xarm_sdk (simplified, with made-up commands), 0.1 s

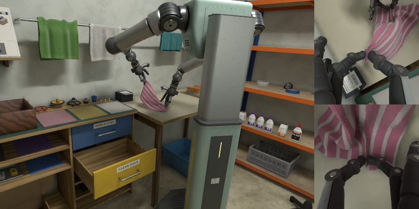R 583 66 795, 2 31 -95, 100 -1 2, 1, tips 0 -11 144, 23 84 143, 0 8 145, -23 85 142. L 621 248 984, 31 -51 -80, -86 20 -47, 1, tips 0 11 144, 23 -78 145, 0 -8 145, -23 -78 145. Base. Camera -994 540 1286, 93 -23 -29, -23 -97 6
right.set_servo_cartesian([583.2, 66.3, 794.8, 178.8, -18.2, 89.9])
right.set_gripper_position(5)
right.move_thumb(0.0, -10.5, 144.0)
right.move_index(23.0, 84.0, 143.1)
right.move_middle(0.0, 7.9, 145.1)
right.move_ring(-23.0, 85.1, 142.5)
left.set_servo_cartesian([621.0, 248.2, 984.3, -149.6, -22.4, -115.6])
left.set_gripper_position(9)
left.move_thumb(0.0, 10.9, 143.8)
left.move_index(23.0, -77.6, 145.3)
left.move_middle(0.0, -8.1, 145.0)
left.move_ring(-23.0, -78.2, 145.3)
base.move(0.0, 0.0, 0.0)

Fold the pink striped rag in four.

right.set_servo_cartesian([587.4, 61.1, 809.2, 177.3, -18.1, 90.4])
right.set_gripper_position(0)
right.move_thumb(0.0, -6.6, 143.0)
right.move_index(23.0, 89.6, 139.3)
right.move_middle(0.0, 3.3, 143.4)
right.move_ring(-23.0, 90.1, 139.5)
left.set_servo_cartesian([620.3, 245.7, 984.1, -149.6, -22.4, -115.8])
left.set_gripper_position(0)
left.move_thumb(0.0, 6.2, 141.9)
left.move_index(23.0, -78.2, 144.9)
left.move_middle(0.0, -1.1, 142.0)
left.move_ring(-23.0, -78.4, 145.3)
base.move(0.0, -0.1, 0.0)
